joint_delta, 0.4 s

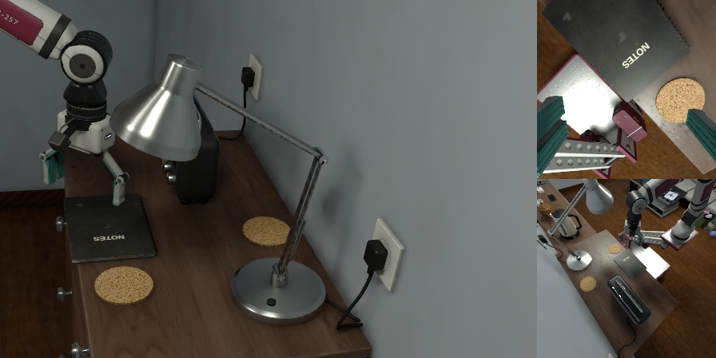R joints 95 26 -10 93 5 62 -65, 144 -516 133, 0 0 -100, -67 -75 0, 120. Torso joints 429. Camera -944 -409 806, 81 -33 -49, -30 -94 13

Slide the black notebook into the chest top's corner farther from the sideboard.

R445541471512528448683500
